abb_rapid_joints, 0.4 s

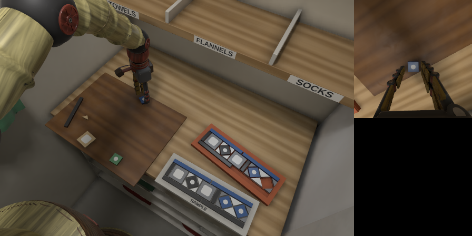R joints -12 39 30 69 0 42 42, 692 146 48, 0 0 -100, 50 86 0, 49. Torso joints 263. Base. Camera 193 -290 845, 49 27 -83, 52 -85 3
MoveAbsJ [-12.3,39.0,30.1,68.9,0.0,41.7,42.5], vmax, fine, tool0;
g_MoveTo 48.7;
Set_torso [263.0];
Set_base [0.0,0.0,0.0];

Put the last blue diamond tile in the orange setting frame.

MoveAbsJ [-12.2,40.2,30.3,68.2,0.0,41.0,42.4], vmax, fine, tool0;
Set_base [-0.1,0.0,0.0];
